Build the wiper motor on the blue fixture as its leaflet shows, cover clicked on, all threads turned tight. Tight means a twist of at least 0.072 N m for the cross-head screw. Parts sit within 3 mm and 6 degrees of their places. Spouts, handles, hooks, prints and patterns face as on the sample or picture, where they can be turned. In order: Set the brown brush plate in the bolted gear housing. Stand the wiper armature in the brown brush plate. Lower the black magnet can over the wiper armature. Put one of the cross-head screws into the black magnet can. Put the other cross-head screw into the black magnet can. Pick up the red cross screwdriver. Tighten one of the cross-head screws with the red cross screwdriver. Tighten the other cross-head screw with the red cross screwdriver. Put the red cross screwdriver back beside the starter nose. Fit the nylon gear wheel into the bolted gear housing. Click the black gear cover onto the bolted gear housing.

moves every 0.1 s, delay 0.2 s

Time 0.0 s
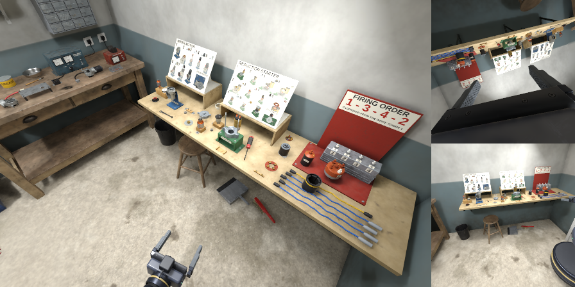C546 R475676306538526589408499539110e529643223

hold
R500499500
R500495500e500495500
R501490500e500490500
R501486501e500485500
R501482501e500481500
R500478500e500479500
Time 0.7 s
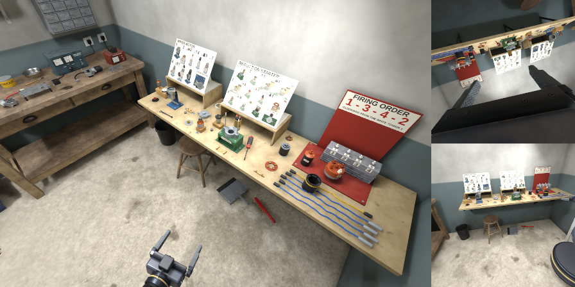C546 R475673306538526589408499539110e529639223

R500475500e501479500
R500475500e501480500
R501479500e500481500
R501480500e500480500
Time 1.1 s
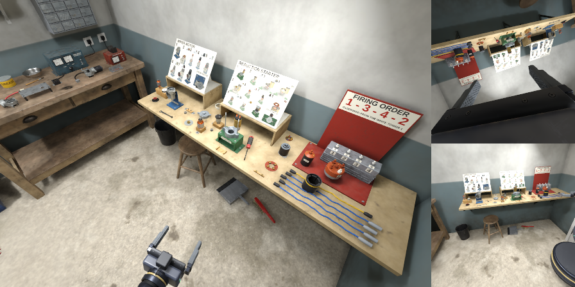C546 R475663306538526589408499539110e530630223

R501480501e500479500
R500479501e500479500
R500479500e500480500
R500480500e500480500
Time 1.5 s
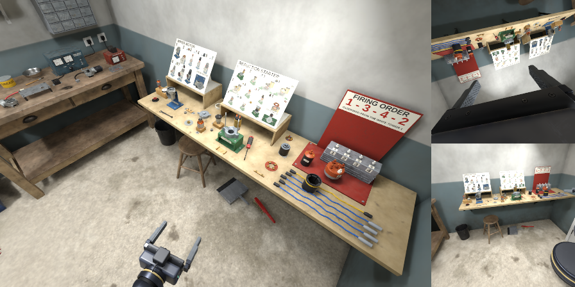C546 R476654306538526589408499539110e530621223

R501480500e500480500
R501480500e500480500
R500479500e500479500
R500481501e499479500
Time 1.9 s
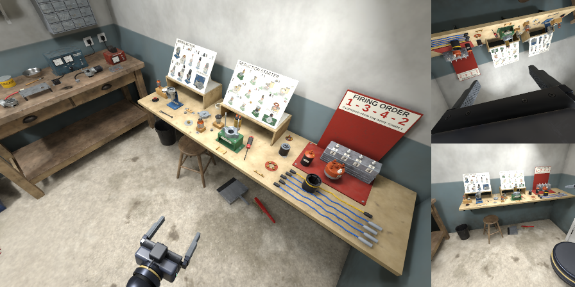C546 R475644306538526589408499540110e530612223

R500480501e499479500
R501480500e500480500
R501479500e500480500
R501480500e500480500
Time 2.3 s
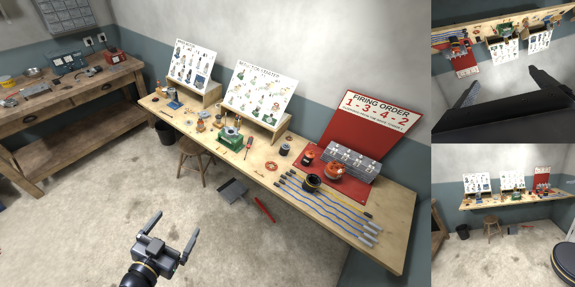C546 R475635306538526589408499539110e530603223

R500479500e500480500
R500481501e500480500
R500480501e500480500
R501480500e500480500
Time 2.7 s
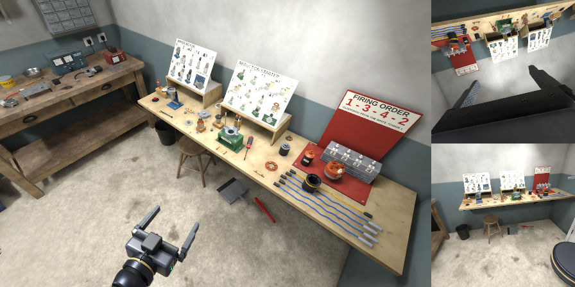C546 R475626306538526589408499539110e530594223

R501480500e500479500
R501482500e499479500
R500485501e498479501
R500491501e499485501
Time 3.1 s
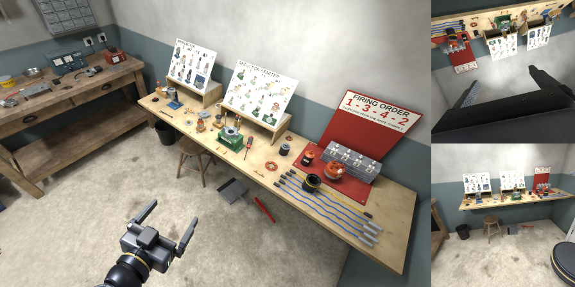C546 R475618306538526589408499539110e530585223

R501495500e500493500
R501498500
hold
hold
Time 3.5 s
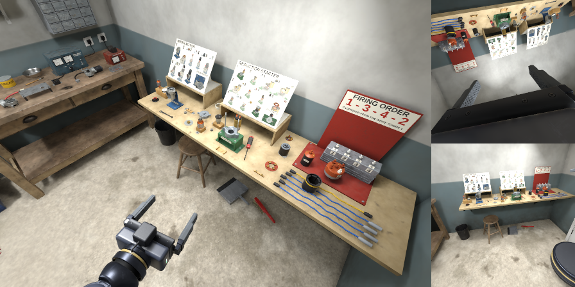C546 R475614306538526589408499539110e529580223

hold
B502501498
B507503493
B515505486
B523507479
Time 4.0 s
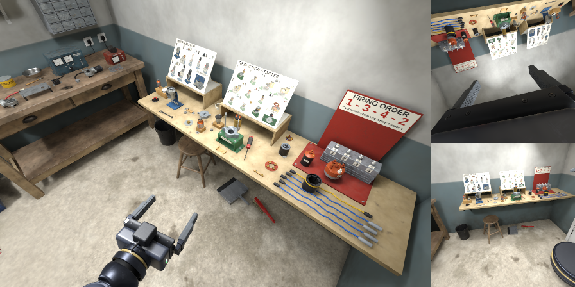C546 R476614307538526589408499540110e528581224

B530510471
B536512465
B542513460
B547515455
